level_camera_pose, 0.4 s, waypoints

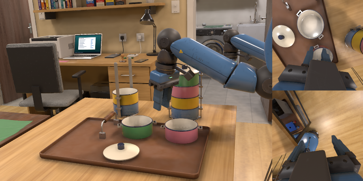R 439 367 1380, 0 100 0, 54 0 84, 94. L 70 315 942, -12 98 13, 75 1 66, 30. Base. Camera 436, -1 27 96, 100 5 0
R610592595500600500554500584094 L517579485488598513575501566030 B500500500

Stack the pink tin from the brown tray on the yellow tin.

L524583472486599510559500581030
